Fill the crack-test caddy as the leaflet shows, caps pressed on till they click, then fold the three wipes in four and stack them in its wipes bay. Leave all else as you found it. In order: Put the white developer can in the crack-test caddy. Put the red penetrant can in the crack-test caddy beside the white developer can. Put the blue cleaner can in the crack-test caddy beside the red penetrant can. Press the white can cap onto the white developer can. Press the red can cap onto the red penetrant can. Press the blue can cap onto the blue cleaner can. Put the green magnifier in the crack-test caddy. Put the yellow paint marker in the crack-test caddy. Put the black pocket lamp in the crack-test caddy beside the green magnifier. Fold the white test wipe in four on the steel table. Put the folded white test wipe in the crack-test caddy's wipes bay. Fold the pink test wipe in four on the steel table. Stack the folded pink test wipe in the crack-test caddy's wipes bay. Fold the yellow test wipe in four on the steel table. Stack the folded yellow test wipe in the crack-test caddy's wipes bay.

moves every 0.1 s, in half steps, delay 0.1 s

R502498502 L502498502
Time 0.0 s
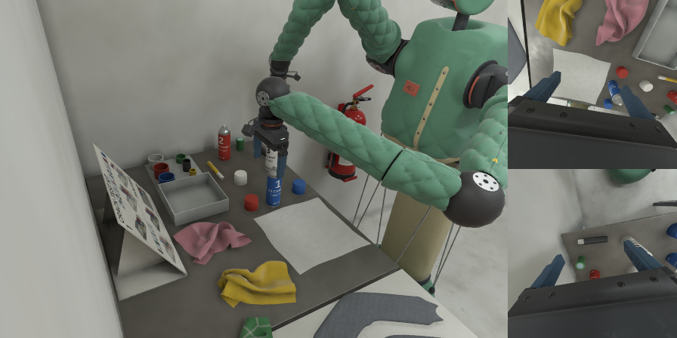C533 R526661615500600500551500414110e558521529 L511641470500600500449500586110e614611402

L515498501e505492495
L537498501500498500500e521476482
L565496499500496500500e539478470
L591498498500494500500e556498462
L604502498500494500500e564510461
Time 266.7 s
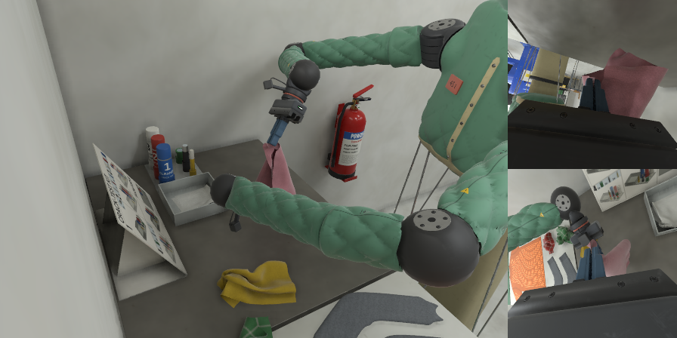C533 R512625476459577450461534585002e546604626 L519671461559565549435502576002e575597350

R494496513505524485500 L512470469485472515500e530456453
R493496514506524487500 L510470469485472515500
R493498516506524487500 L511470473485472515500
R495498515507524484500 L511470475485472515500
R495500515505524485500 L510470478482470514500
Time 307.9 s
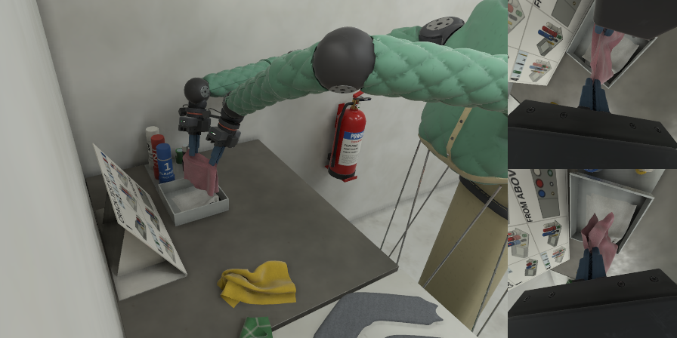C533 R444663518490592461560537571003e546611621 L462664505462591484559537571003e544550421

R415498470488522513500 L402498456488522513500
R414498468489524514500 L400498457488524513500
R417498470489522514500 L404498458488522513500
R429498473490518512500 L419498463490518512500
R451498479493514507500 L442496475494514509500
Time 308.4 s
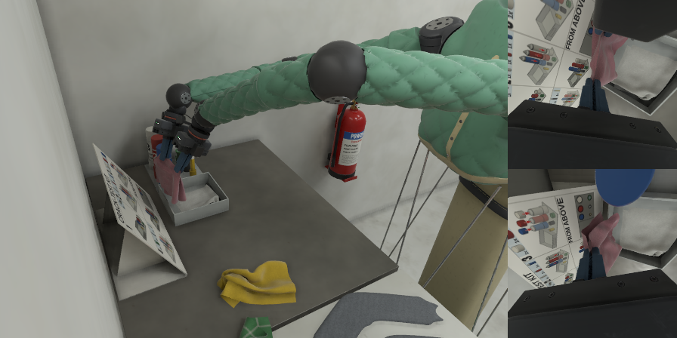C533 R421664511473585455568550554003e540615608 L435665494451585484568550554003e543556424

R477496488497508505500 L473496487
R495494497
hold
hold
hold
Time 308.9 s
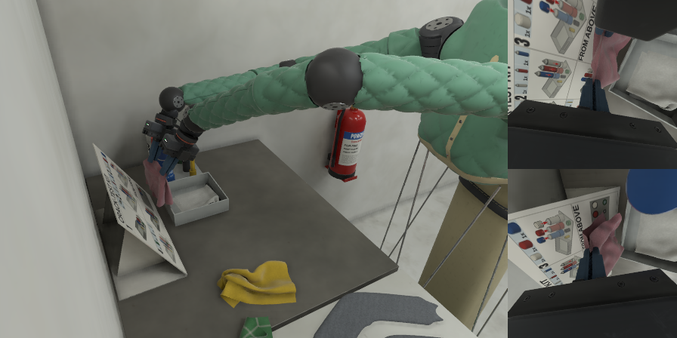C533 R416664509469583454569553550003e539615606 L430665492447584484569553550003e543558424

hold
hold
hold
hold
hold
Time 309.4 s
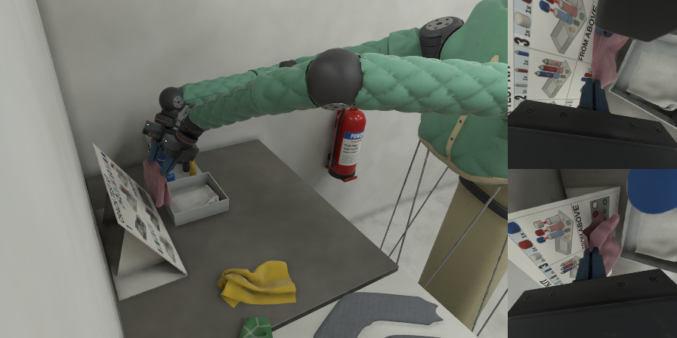C533 R416665509469583454569553550003e539615606 L429665492448584484569552550003e543558424

hold
L504496497
hold
hold
hold
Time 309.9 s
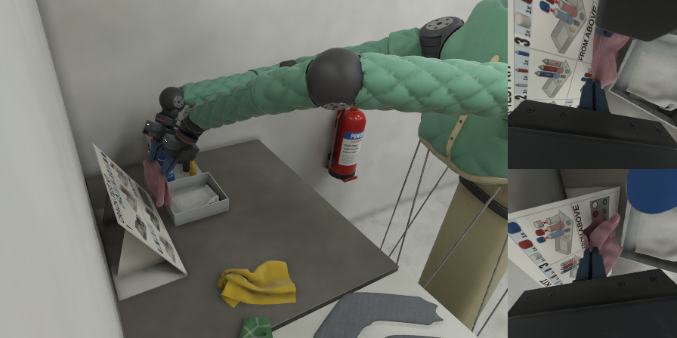C533 R416665509469583454569553550003e539615606 L429665492448584484569553550003e543558424

hold
hold
hold
hold
hold
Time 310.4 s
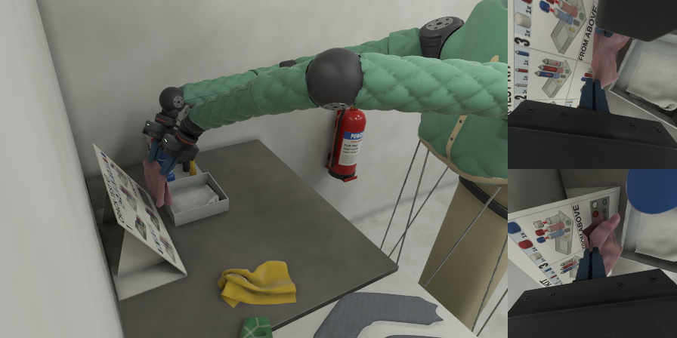C533 R416665509469583454569553550003e539615606 L429665492448584484569553550003e543558424

hold
R502496498
R499502496e488502470 L499504496
R495512493e487504464 L495512495
R493524493 L495524493
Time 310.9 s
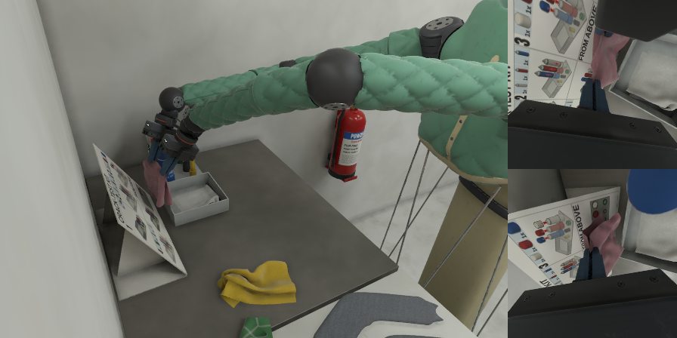C533 R415665509469583454569553550003e539615605 L429666491448584484569552550003e543559424

R495532493 L495532495
R504534499 L504536499
R515532505 L515534505
R531528514498506502500 L529526511497506505500
R543520522497510505500 L540520515497510505500
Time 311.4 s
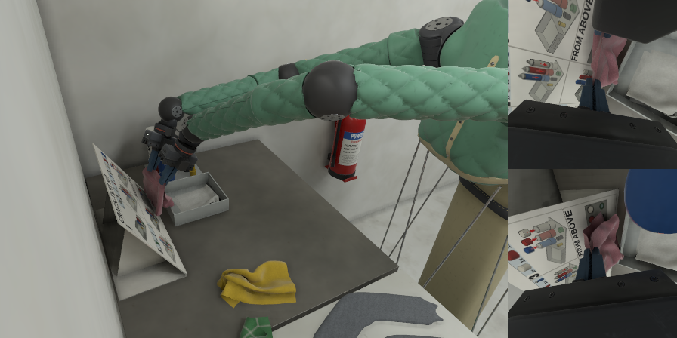C533 R416675509469583454569553550003e541620606 L429675492447584484569553550003e542565426

R550516525497512505500 L544514518497512505500
R552516524499512504500 L545514520496512503500
R549518523499510504500 L543518520496510503500
R547520523497510505500e524514530 L540522519498510502500
R545522522 L540524519498506502500
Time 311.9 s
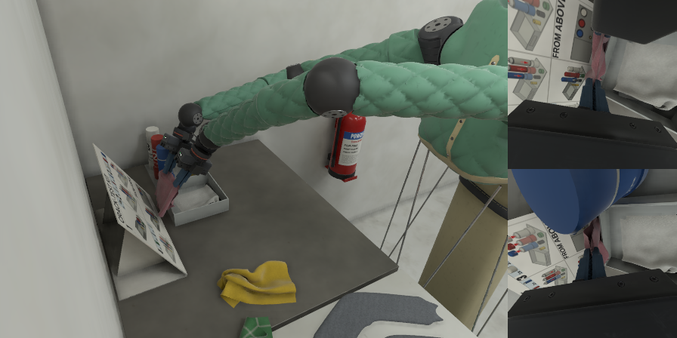C533 R428680515461581456571557541003e550623620 L440680497443581487571557541003e542563425

R543524520 L542524518498504502500
R542526518498502500500 L543526520
R540526519 L540526517500502502500
R536520515500502502500 L533522514
R524514509 L524514509e498538511
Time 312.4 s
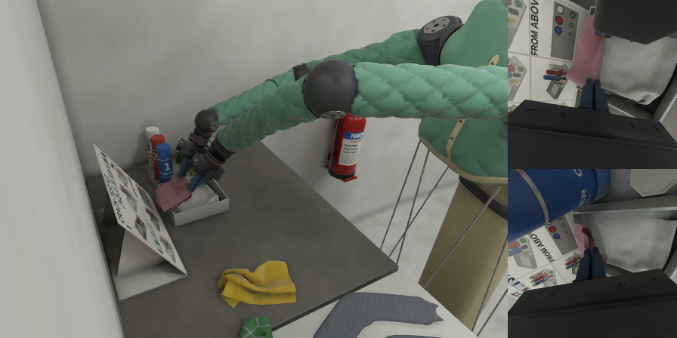C533 R438688521458580456572558538003e557626628 L449688502441580489572558538003e542565427

R513506504 L515506503e500534508
R506500499 L508502498e500528508
R504496497 Le498522513
hold
hold
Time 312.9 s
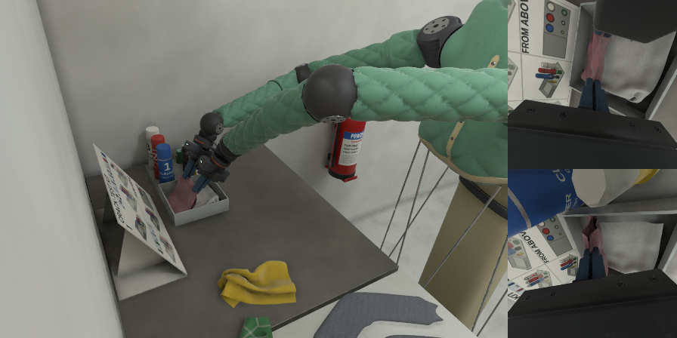C533 R440690522458580457571559538003e558626629 L452690503441580489572558538003e542567426

hold
L504496499
R504494499
hold
L504496497
R502496498
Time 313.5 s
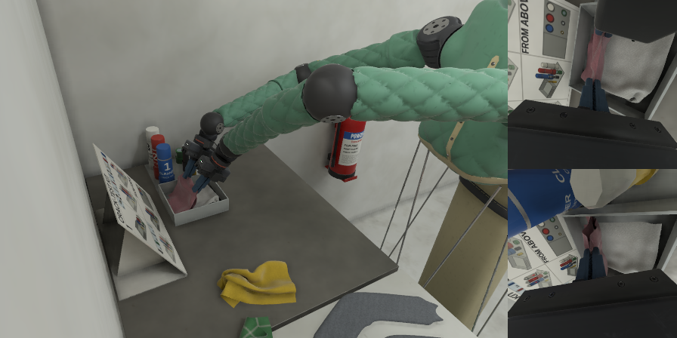C533 R441689522458580457571559538003e559626629 L452690503441580489572558538003e542567426

hold
hold
R511502502 L511502502
R520508506502500498500 L519508504500500498500
R531516510503500495500 L530514508501500496500
R537520511503500493500 L537520511503500493500
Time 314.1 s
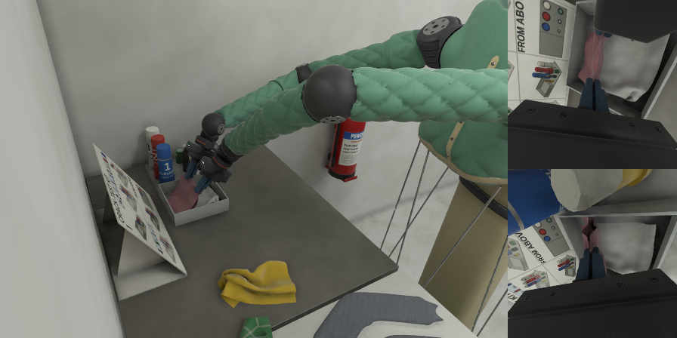C533 R444691523459581457572557539003e560626631 L455692505442581489573557539003e542567427

R537524511504500491500 L539524511506500491500
R533522510506500489500 L534522509506500489500
R530522508509500486500 L530522508507500486500
R528524509509500484500 L528526509509500484500
R524522508509500484500 L524524508509500484500
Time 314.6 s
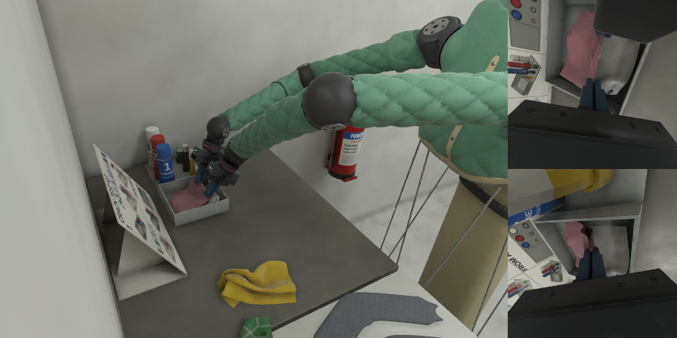C533 R452699526469587462578546542003e561627632 L463699508452587494578546542003e542572425

R520520506507500484500 L520520506507502486500
R515516505507500486500 L517516505507502486500
R511512504506500491500 L515512503506500491500
L508506500503500495500
hold
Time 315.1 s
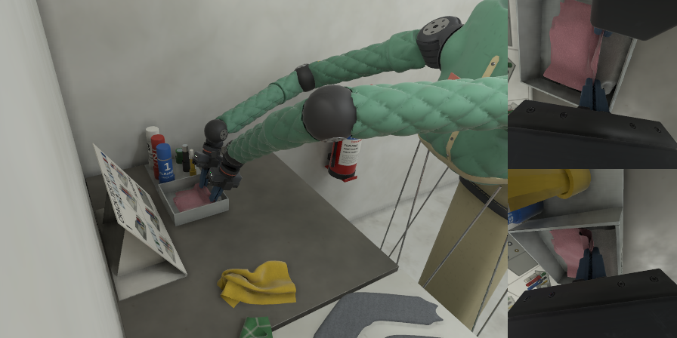C533 R455703528477592467582536544003e560627630 L466704509460592500582536544003e543576423

R504496499
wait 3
R502498498
hold
R502498498 L504496497
hold
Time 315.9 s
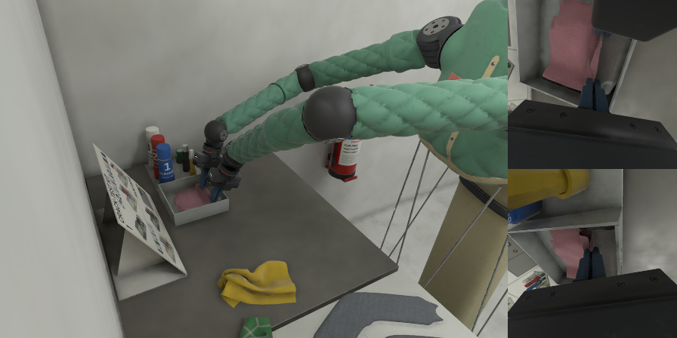C533 R455704528477592467582536544003e559627630 L466704509460592500582536544003e543576423

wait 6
R504496499500500500511 L502496498500500500511
hold
hold
R502496498
hold
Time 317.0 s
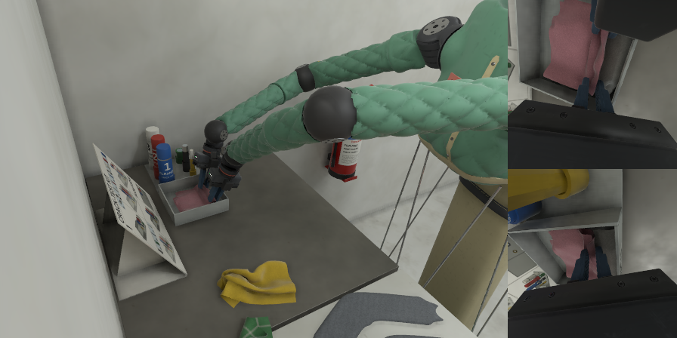C533 R455704528478592467582536544014e560627630 L466703509460592499582536544014e543576422

hold
R504490499 L506492499
R506484501 L508486500
R511476502 L511478502
R513472504e493490497 L513472502
R511470504 L513470502
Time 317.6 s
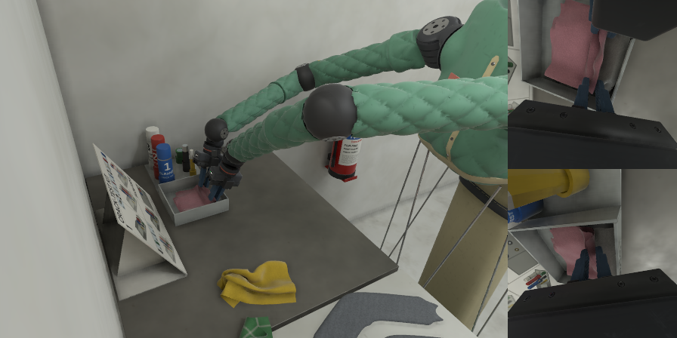C533 R456701528478592467582536544014e560625632 L467701510460592500582536544014e543573422

R511470502 L511470502
R510470500 L513472504
R511466502502500498500 L513466502
R515452501503498495500 L517454503503498495500
R518440500505498493500 L521440502504496491500
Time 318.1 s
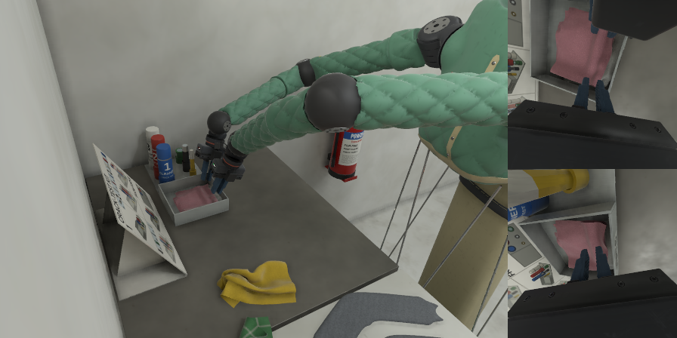C533 R458693529478592467583535544014e560621635 L469693510460592500582536544014e543567419

R521430502506496491500 L523430502506496491500
R522430500506496489500 L525430501506498491500
R518442498504498491500 L520444500504498491500
R514456499503498493500 L515458501503498493500
R506476501 L508478500
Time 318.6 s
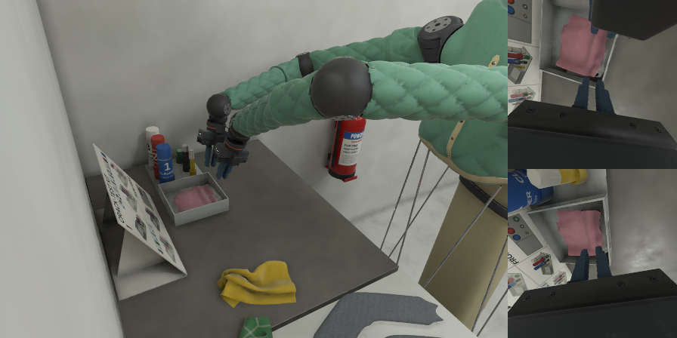C533 R463678530486595471584527548014e559615636 L475678511468595503584527548014e544558413

hold
hold
hold
R511494494504500499500 L512492487501494496500
R520492488507498496503 L522486475503486493503
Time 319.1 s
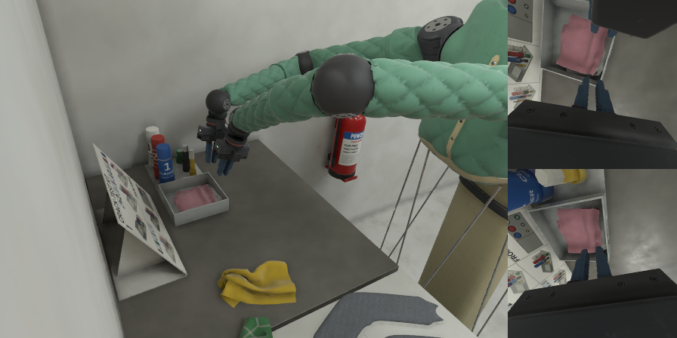C533 R463676530488595471584526548014e558614636 L475676511469595503584526548014e544558412

R529488482509498494500 L529482460504476489500
R535488479511498492504 L535480450505470485505
R536488477512498489500e474496471 L539478448505468483500
R538488476514498489500e471494469 L538478446505468483500
R538488478514498489500 L539480448507470484500
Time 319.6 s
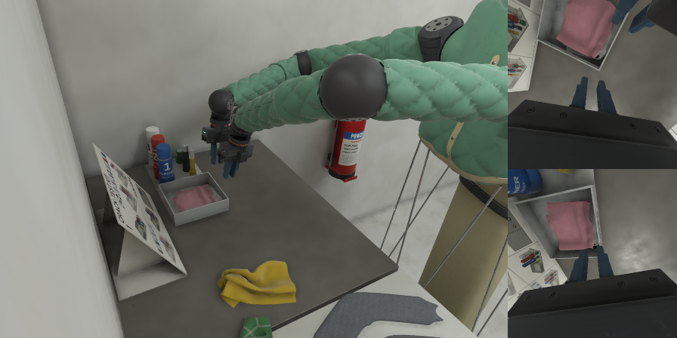C533 R471674525495598480584515551018e554612633 L483672500480598501572514568019e547555400

R538490476514498489504 L539480448507468484503
R540490474514498489500 L539480448505468483500e512504459
R541490471513498491500 L536480446505468483500
R542490467509498494500 L535480440504466487500
R545492460508496498504 L537482431502466489505
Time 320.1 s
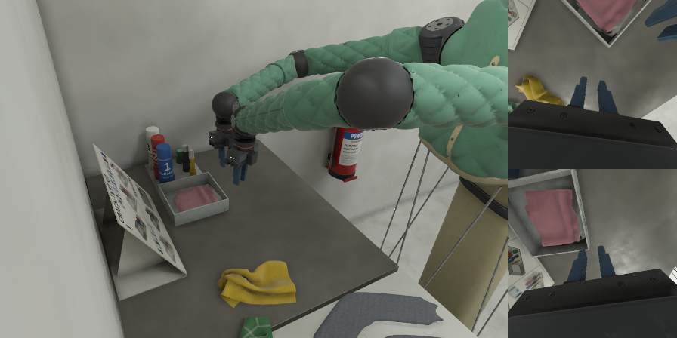C533 R480672519503600492584502554022e550612627 L492667486494600502550501587022e552552385

R546494456507496503500 L538482425500466490500
R550494453507494503500 L537484421500466490500e524498446
R550496451505494503500 L535484422500464490500e525494450
R551496447505494503504 L534486422500464490504e527496450
R551498449505496503500 L536488424500464490500
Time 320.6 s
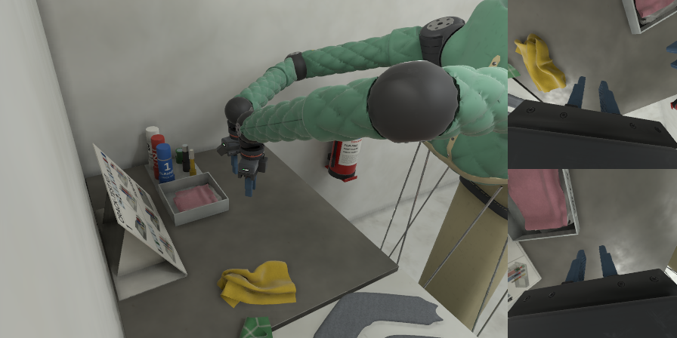C533 R492672507502600497582500558030e547614621 L501664467502600502520497598031e561547369

R551496449505496505503 L534486422498464492500
R551498449505494505500 L534486422498466492500
R551498449507494503500 L535486422498466490504
R551496447507494503500 L535486422500464490500e537502448
R551496447505496503504 L534486422500464492500e539498449
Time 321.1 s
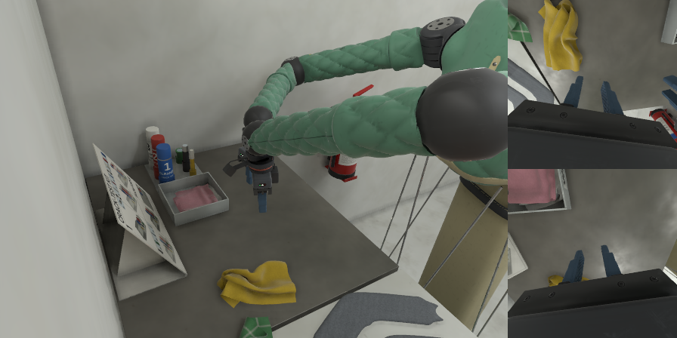C533 R505672494498600502579500561033e543616612 L510661447509600503488498599035e572545352

R551498449505496503500 L534486424500466492500e539502451
R550498451505494503500 L534488426500466490503e540504453
R541496459505494503500 L527488440498472492500
R529498472 L520490459499480494500
R516498487 L512494479
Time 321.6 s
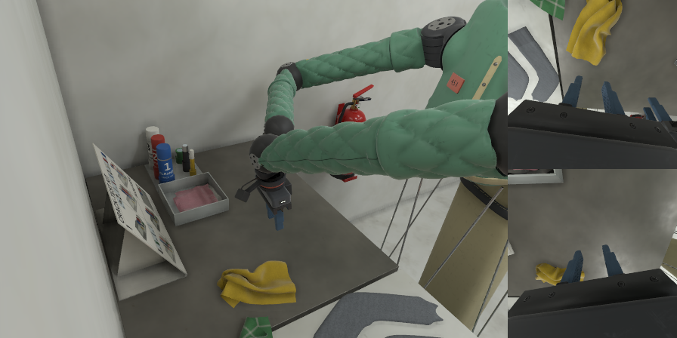C533 R517672482495600506576500565037e539619602 L517658428515599507460499592038e583543340

R506498499500500502500
hold
L501496504
hold
hold
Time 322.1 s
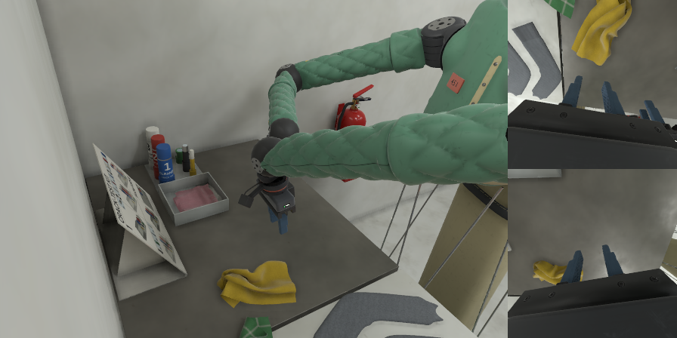C533 R518672481494600507576500565037e539619602 L518658427516598507457500591038e584543339

R502496502 L502498502500498500500
R503496504 L503498504
hold
hold
hold
R509500482500504498500 L491492485502500498503
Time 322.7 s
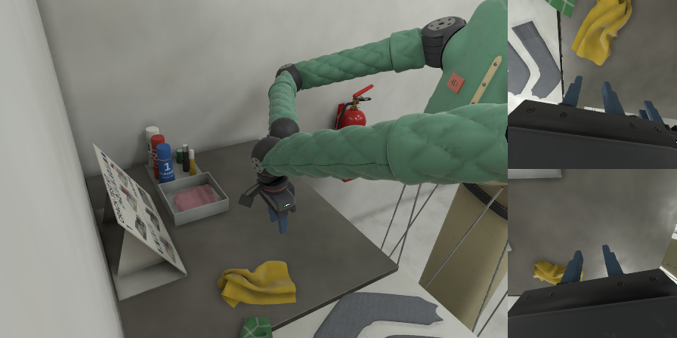C533 R518672481494600507576500565037e539619602 L518658427516598508457500590038e584543339

R517502460498508498500e487510456 L477486468505498493505
R525504432498514498500 L463482446507496486500
R530506415498518498500 L452480434509494482500
R536508403498518498500 L443478430510494480500e485532507
R535508408496520499500 L440480434510494480503e475534517
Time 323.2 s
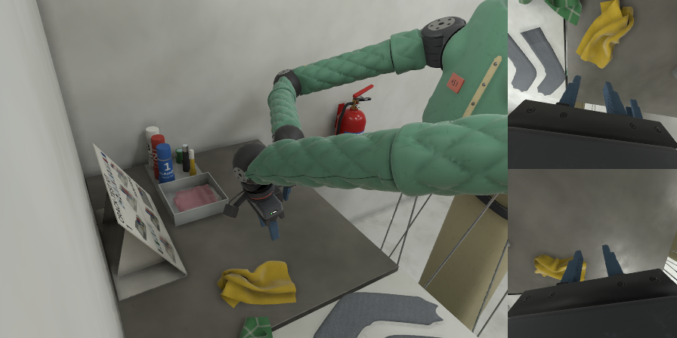C533 R523673466497600506583500556037e536624586 L509654415526596514454500589043e585547337

R531512408496520499500 L432478444510494480500e463538530
R525516411496520499500 L432482454510494480500e451542542
R519522409496522499500 L440484465509496482500
R510528408496522499500 L457488476507498486500
R505536409496524499500 L480492490
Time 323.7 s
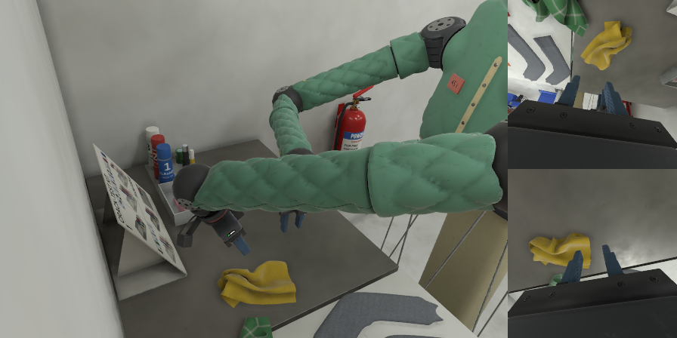C533 R529678441499600503592500539037e536633562 L492651401541588524450500586046e578554343

R499540411496524501500 L495494497
R497542415496524501500
R496546417496524501500
R495548432498520500500 L503498504
R494548448498514500500
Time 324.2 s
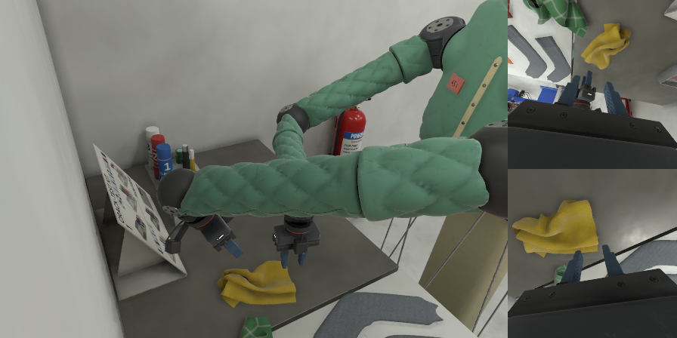C533 R528690418500600501598500519037e540640541 L490650400543587525450500586046e578555343

R496554468
R497554484e513514473
R499544494
R502530498
hold
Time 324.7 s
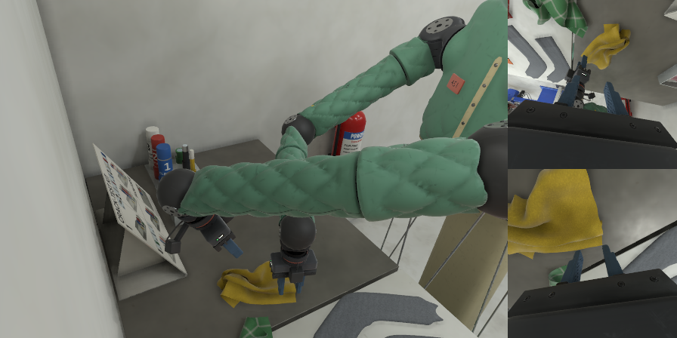C533 R527703411500600501599500514037e543644536 L490650400543587525450500586046e578555343

R502502502
hold
hold
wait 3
R501496504 L501496504
hold
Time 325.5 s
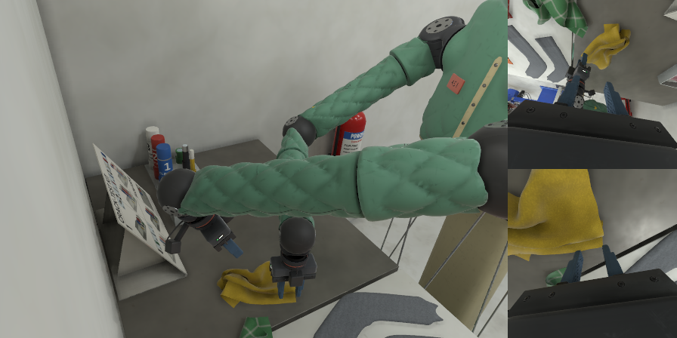C533 R527705411500600500599500514037e544644536 L490650400543587525450500586046e578555344

hold
hold
R503504504
R501510504
R501516504
R501520504
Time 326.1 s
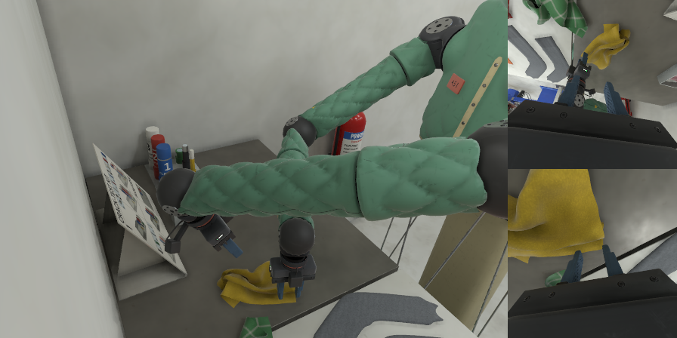C533 R527707411500600500599500514037e544645536 L490650400543587525450500586046e578555344

R501522504
R499518504
R500510502
R502506502
R502504502500500500497
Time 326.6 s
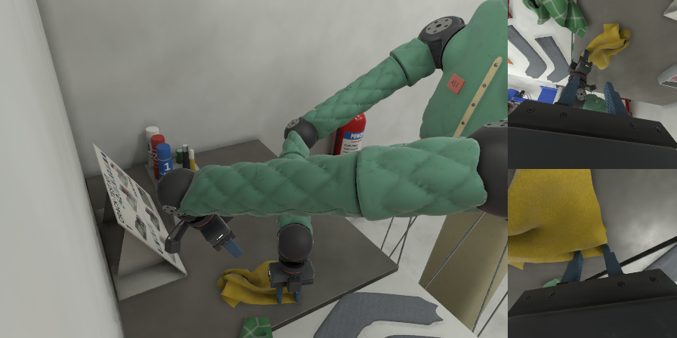C533 R526711411500600500599500514037e545647536 L490650400543587525450500586046e577555344

hold
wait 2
R503504504
hold
hold
R503504504500500500497
